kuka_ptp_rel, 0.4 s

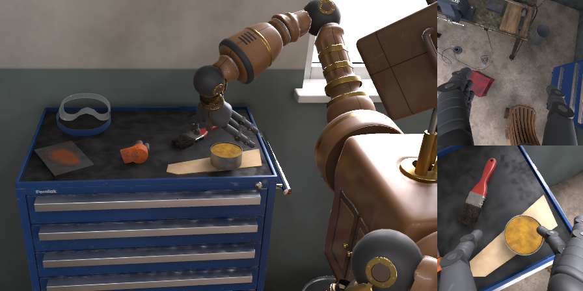R joints -3 133 124 -73 89 53, 364 -487 86, -19 -48 -86, -93 37 0, 97, tips 0 -60 145, 23 102 129, 0 55 147, -23 103 129. L joints 29 116 135 106 -72 145, 414 371 166, 51 4 -86, 19 -98 7, 126, tips 0 76 145, 23 -74 147, 0 -74 147, -23 -74 147. Torso joints 618. Camera 550 768 744, -13 -87 -48, -99 12 5

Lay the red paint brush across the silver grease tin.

R: PTP_REL {A1 -11.34, A2 1.07, A3 -19.98, A4 3.34, A5 0.92, A6 -1.36}
R: GRIP(84.5)
R: SET_thumb({thumb_x 0.0, thumb_y -0.9, thumb_z 0.0})
R: SET_middle({middle_x 0.0, middle_y -4.8, middle_z -0.3})
L: PTP_REL {A1 1.27, A2 -2.84, A3 0.07, A4 -1.27, A5 -2.71, A6 0.41}
